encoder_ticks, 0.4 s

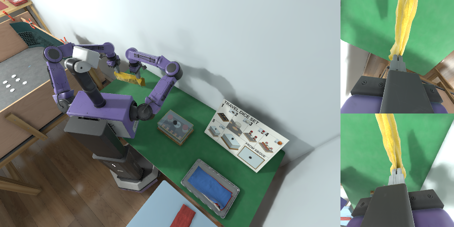R joints 120 34 74 107 -35 -101 23, 446 -81 209, 1 1 -100, 97 -23 1, 2. L joints 145 16 39 98 -15 -78 -36, 488 100 208, 0 0 -100, -97 23 0, 2. Torso joints 678. Base. Camera -437 -505 1146, 52 12 -84, 15 -99 -4
3416,2431,2889,3264,1652,895,2311,2,3694,2234,2497,3165,1882,1164,1635,2,678,0,0,2048

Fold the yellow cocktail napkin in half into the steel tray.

3458,2492,2919,3329,1720,831,2218,4,3842,2232,2497,3305,1967,1177,1803,4,678,0,0,2048
